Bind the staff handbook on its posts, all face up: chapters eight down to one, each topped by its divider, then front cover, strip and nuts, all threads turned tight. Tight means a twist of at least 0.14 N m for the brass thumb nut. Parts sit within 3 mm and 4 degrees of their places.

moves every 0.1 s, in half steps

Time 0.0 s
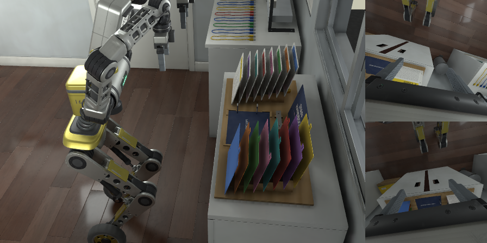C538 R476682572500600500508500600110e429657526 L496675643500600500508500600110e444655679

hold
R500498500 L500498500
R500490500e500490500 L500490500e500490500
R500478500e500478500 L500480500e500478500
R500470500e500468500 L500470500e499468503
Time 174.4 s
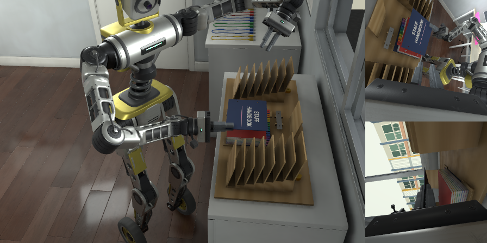C538 R538728529600501497499600491002e434700486 L572685594447571454417446512017e557667672

hold
R502508514 L503516488506502493517
R505516526 L509538476510504487500
R503520521 L514558463513506481500
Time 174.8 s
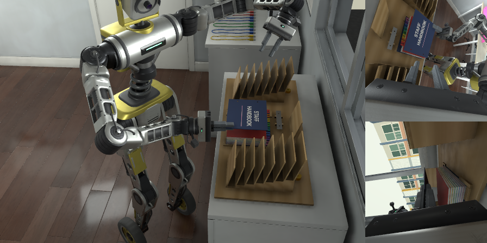C538 R538730532600501497499600491002e435702487 L574690590451577458414451511034e558667669

R500520511 L520572456517506475500
R500522504 L520576452520506471500
R501520502 L522578451520506471500
R500518500 L522578451521506473500
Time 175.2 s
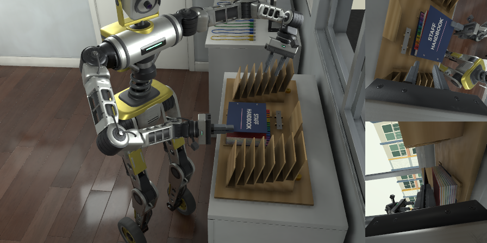C538 R538735533600501497499600491002e436705489 L579707579467591473406468509034e564670659

R500516500 L523576453521506473500e525506443
R500510500 L523574453520506471500e522508440
L524572450518506472500e520516432
L522574451518506472500e517520429
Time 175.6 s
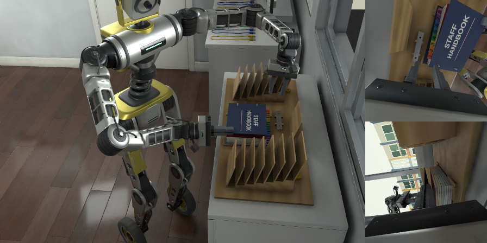C538 R538736533600501497499600491002e436706490 L584724568485598490401487511034e569672645

L522570455518506472500e512516433
L518556466514506478500
L513536475509504485500
L505518487506502493500
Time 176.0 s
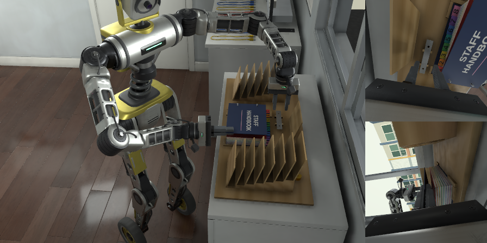C538 R538736533600501497499600491002e436706490 L587735561500600500401500514034e571676632

hold
hold
hold
L500500500
L500504500
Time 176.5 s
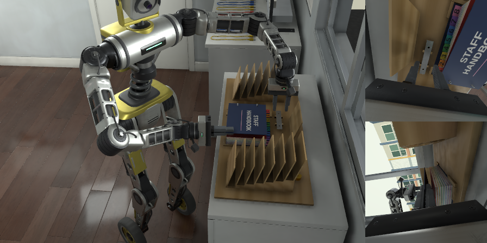C538 R538736533600501497499600491002e436706490 L587735561500600500401500514034e571676631

L501518502
L501534502
L500546500
L500550500
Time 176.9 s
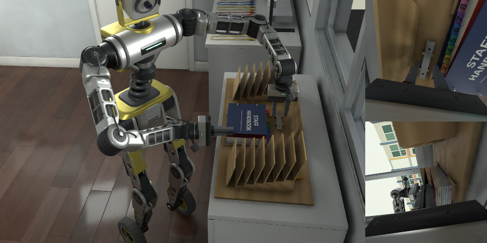C538 R538736533600501497499600491002e436706490 L587742561500600500401500514034e571678631

L500542500
L498532501
L500516500
hold
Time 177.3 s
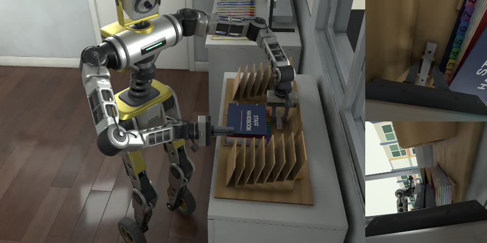C538 R538736533600501497499600491002e436706490 L587749561500600500401500514034e571681630

L500500500
R500500500500500500511 L500500500499500498466
hold
hold
hold
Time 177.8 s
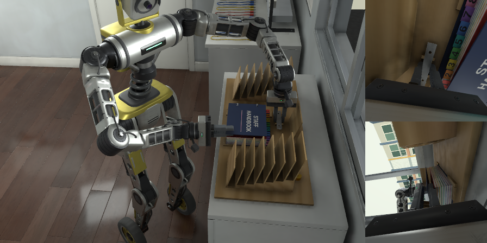C538 R538736533600501497499600491013e436706490 L587749561501600500401501514019e571681631

R499500498 L500496500
R496500482 L500476500
R491498465500500500517e485482485 L498452501
R486492458e478476479 L495440502501492502500
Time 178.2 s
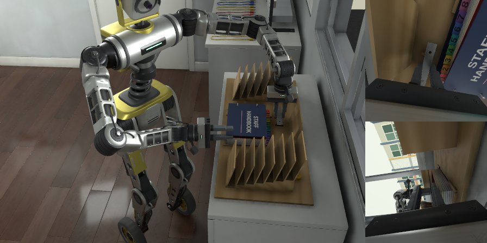C538 R537735528600500497500600491029e434704488 L587742562501600500401501513019e571679631

R477490458e469476479 L491444504501484502500
R460472474 L483466510500476500500
R442448493 L478488514500468500500
R429448497 L477498517500464500500
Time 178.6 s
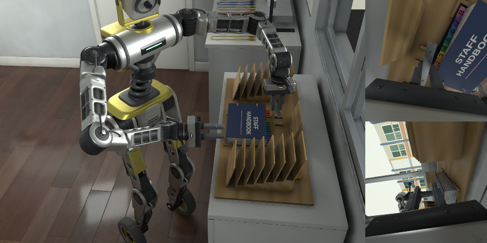C538 R529729524600501497499600491030e424698483 L584736564500600500400500496019e571676635

R424456492 L475500518500462500500
R422462491e426464487 L474500516500462500500
R423466490 L476500515500462500500
R441474491 L476500515501464502500
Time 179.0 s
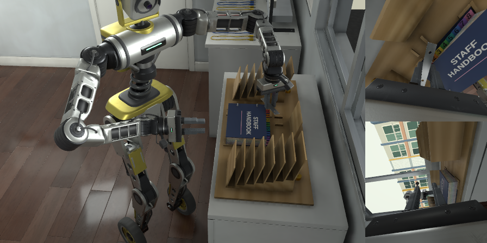C538 R510720522600501496499600491030e407690480 L577736568500600500407500464019e570676639

R461482495 L476500515501464502500
R480492500 L477500517500462500500
R496498500 L477500517500462500500
L476500515500464500500
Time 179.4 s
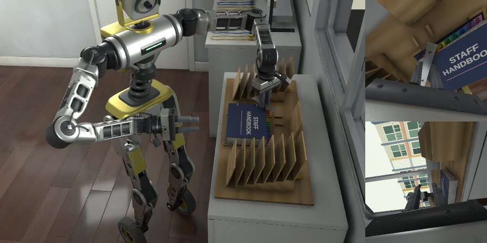C538 R506718521600501497499600491030e401688481 L572736571500600500421500439019e570677643

L476500515500464500500
L476500515500462500500
L476500515500462500500
L474500516501464502500
